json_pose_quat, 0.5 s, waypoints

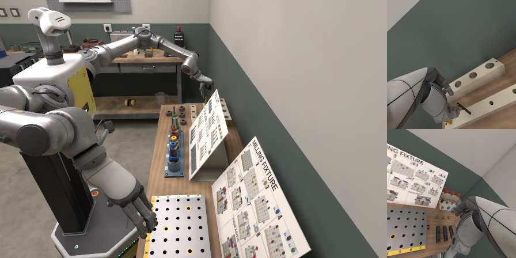R 412 -618 294, 0 0 -100, 81 -59 0, 104, tips 9 -10 133, 25 112 135, 7 113 135, -11 113 131. L 747 363 125, 7 0 -100, -100 -7 -7, 17, tips 15 -28 134, 16 -74 135, 7 -47 80, -11 -43 71. Base. Camera 524 -953 735, 8 83 -55, 100 -10 0
{"right": {"position": [0.412, -0.618, 0.294], "rotation": [0.000, -0.892, -0.453, 0.000], "gripper": 0.104, "thumb": [0.009, -0.010, 0.133], "index": [0.025, 0.112, 0.135], "middle": [0.007, 0.113, 0.135], "ring": [-0.011, 0.113, 0.131]}, "left": {"position": [0.747, 0.363, 0.125], "rotation": [0.024, -0.730, 0.682, -0.025], "gripper": 0.017, "thumb": [0.015, -0.028, 0.134], "index": [0.016, -0.074, 0.135], "middle": [0.007, -0.047, 0.080], "ring": [-0.011, -0.043, 0.071]}, "base": [0.000, 0.000, 0.000]}

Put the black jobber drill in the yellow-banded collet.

{"right": {"position": [0.413, -0.617, 0.294]}, "left": {"position": [0.747, 0.362, 0.091], "gripper": 0.004, "thumb": [0.016, -0.036, 0.134], "index": [0.016, -0.065, 0.135]}}
